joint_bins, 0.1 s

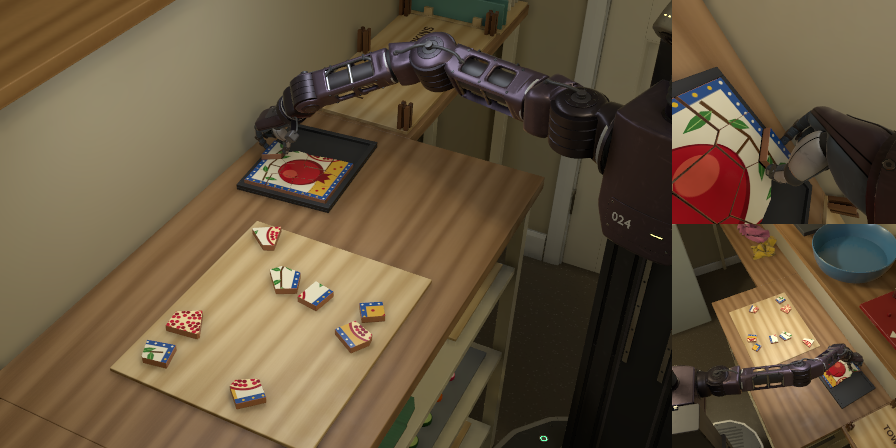R joints 83 98 -114 51 73 -40 37, 180 -786 39, -28 -10 -96, 35 -94 0, 19, tips 13 17 105, 13 60 105, 6 37 52, -8 35 47, -18 35 43. Torso joints 657. Base. Camera 1323 499 1138, -57 -55 -60, -70 72 1

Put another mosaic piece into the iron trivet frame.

128 129 129 130 126 127 130 12 128 128 128 128 128 128 128 128 128 128 128 128 128 128 128 128 128 128 128
